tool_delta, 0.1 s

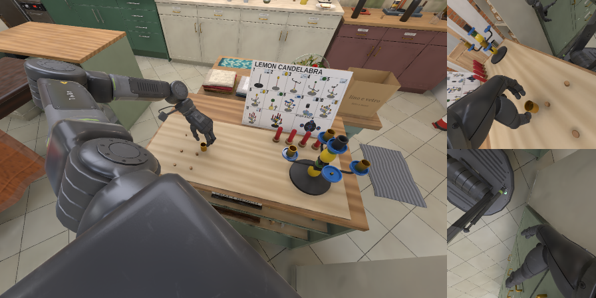R 248 718 -245, -47 48 -74, 42 86 30, 96, tips 15 -12 123, 24 105 124, 6 106 125, -10 40 66, -21 39 60. L -89 551 456, 0 100 0, -87 0 48, 38, tips 15 -20 124, 23 -74 125, 6 -73 125, -10 -40 66, -21 -39 59. Base. Head 44 53. Camera 1453, 0 80 60, 100 0 0

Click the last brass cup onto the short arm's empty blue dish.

R500500500t500500500i499500500m500500500r500500500l499500501 L500501519500500500489t500494499i500504500m500504499r500499499l500499499 B500500500
